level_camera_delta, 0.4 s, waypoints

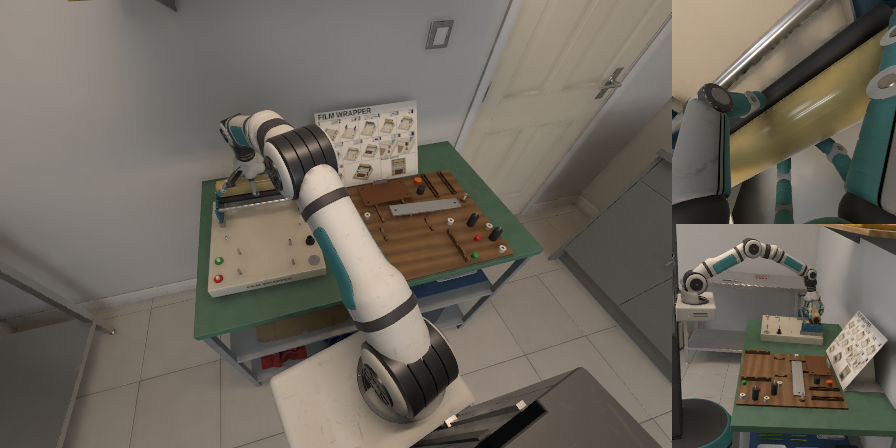R -281 669 738, -5 97 23, -21 -24 95, 72, tips 0 -44 146, 116 -36 126, 26 36 147, -26 36 147, -113 -37 129. Base. Camera 818, 0 77 64, 100 0 0

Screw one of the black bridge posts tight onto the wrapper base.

R510453490498500499499t500501500i498500502m500500500r500500500l500500500 B500500500
